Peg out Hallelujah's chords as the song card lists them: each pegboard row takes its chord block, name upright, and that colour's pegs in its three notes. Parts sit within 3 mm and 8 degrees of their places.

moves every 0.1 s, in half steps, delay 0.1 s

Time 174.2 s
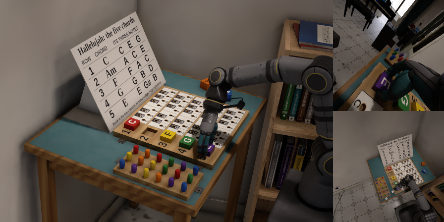C532 R545724557503600496453498412043t513509604i520564605m505565605e614649543

R502446501t500495500i500507500m500506500
R502446501t500491500i500512500m500511500
R502460501t500493500
hold
hold
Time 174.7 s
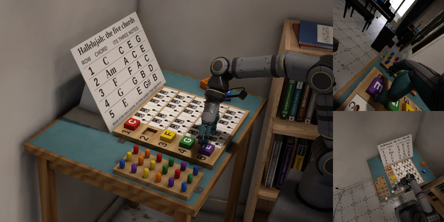C532 R546715557503600497453498412061t513502604i520576605m505575605e617648543

R499498502
hold
hold
B504501500
B516502500
B532504500
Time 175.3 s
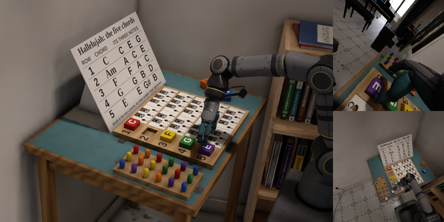C532 R544714557503600497453498412063t513501604i520577605m505576605e615648544

B545506501
R496502502501500498500 B550507501
B547506501
B537505500
B521503500
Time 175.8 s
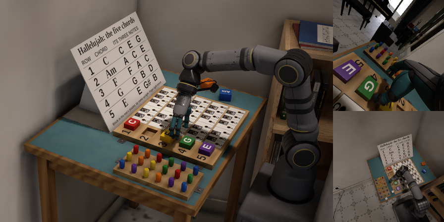C532 R522715564504600497453499411063t513501604i520577605m505576605e597648550

B511501500
R506496499 B515500500
B524500500
B524500500
B513500500
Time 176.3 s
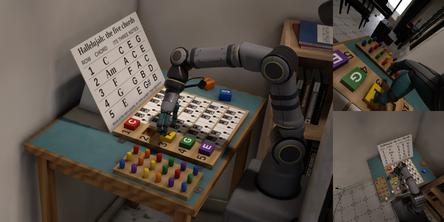C532 R513715568504600497453499411063t513501604i520577605m505576605e587648554

hold
hold
hold
hold
R512500518500504500500
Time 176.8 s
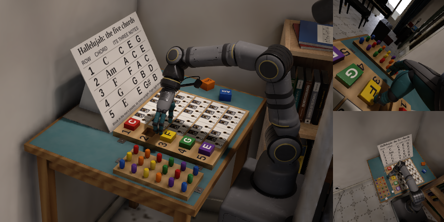C532 R512715569504600497453499411063t513501604i520577605m505576605e584648555

R526500536500508500500
R545500566500518500500
R560498590500526500500
R572498605502536501500
R578498614502542501500
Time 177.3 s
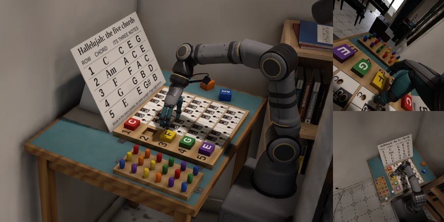C532 R519715579503600497445499417063t513501604i520577605m505577605e587648556

R583500617502548501500
R584500620502552501500
R584500620503556499500
R584500620503558499500
R584500620503560499500
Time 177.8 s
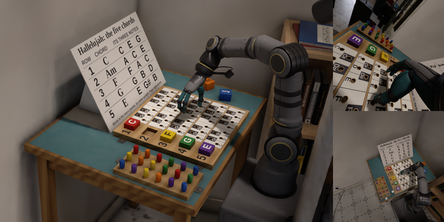C532 R536715602501600497419499441063t513501604i520577605m505577605e594647558

R584500620503560499500
R584500620503558499500
R582500619503556499500
R582500619503552499500
R582500619503548499500
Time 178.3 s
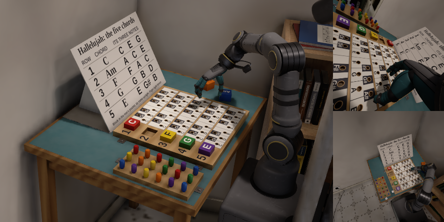C532 R555715629500600498402499482063t513501604i520577605m505577605e592648563

R580502615503542499500e457524558
R576504607503536499500e458528563
R559510585503526499500
R541516561503516499500
R523516534
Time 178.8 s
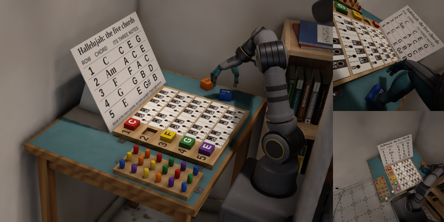C532 R570716648500600499400500505063t513501604i520577605m505577605e585653575

R511510517501504498500
hold
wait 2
R498500499
hold
hold
